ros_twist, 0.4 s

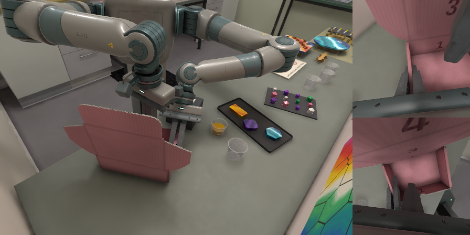R 641 49 125, -2 -1 -100, -64 -77 2, 0. L 675 117 35, 66 -19 -73, -28 -96 0, 9. Base. Camera 1047 75 550, -73 8 -68, 7 100 5

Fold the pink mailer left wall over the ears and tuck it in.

right_twist: {linear: {x: 0.070, y: 0.102, z: -0.077}, angular: {x: 0.00, y: 0.00, z: 0.00}}
right_gripper: {position: 0.000}
left_twist: {linear: {x: -0.001, y: 0.002, z: -0.002}, angular: {x: 0.00, y: 0.00, z: 0.00}}
left_gripper: {position: 0.005}
cmd_vel: {linear: {x: 0.000, y: 0.000}, angular: {z: 0.000}}
